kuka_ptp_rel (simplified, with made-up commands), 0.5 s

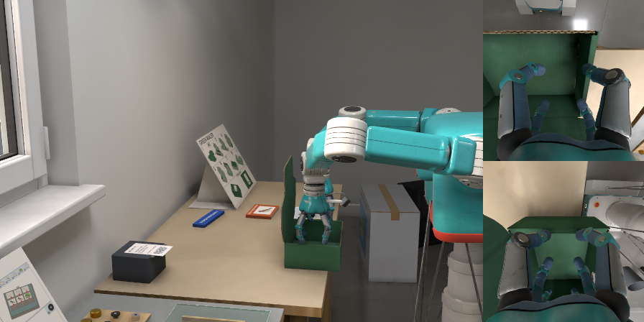R joints 90 32 -82 93 91 -81 -58, 445 -52 843, -1 0 -100, -73 68 1, 54, tips 0 -34 124, 33 0 123, 0 34 124, -34 0 123. L joints 99 41 -99 100 99 -68 31, 444 117 835, -1 2 -100, -73 69 3, 75, tips 0 44 123, 43 0 123, 0 -44 123, -42 0 123. Torso joints 368. Base. Camera 280 1746 1410, 22 -95 -21, -98 -22 -1

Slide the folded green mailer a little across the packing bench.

R: PTP_REL {A1 0.78, A2 -4.86, A3 1.17, A4 -4.18, A5 1.00, A6 3.53, A7 0.52}
R: GRIP(107.0)
R: SET_thumb({thumb_x 0.0, thumb_y -27.5, thumb_z 0.2})
R: SET_index({index_x 28.1, index_y 0.0, index_z -0.2})
R: SET_middle({middle_x 0.0, middle_y 27.5, middle_z -0.2})
R: SET_ring({ring_x -28.0, ring_y 0.0, ring_z -0.2})
L: PTP_REL {A1 1.39, A2 4.67, A3 1.98, A4 3.02, A5 1.96, A6 -0.68, A7 -1.74}
L: GRIP(58.6)
L: SET_thumb({thumb_x 0.0, thumb_y -8.5, thumb_z -0.2})
L: SET_index({index_x -8.0, index_y 0.0, index_z 0.0})
L: SET_middle({middle_x 0.0, middle_y 8.2, middle_z 0.0})
L: SET_ring({ring_x 12.5, ring_y 0.0, ring_z -0.8})
SET_torso({t1 -0.8})
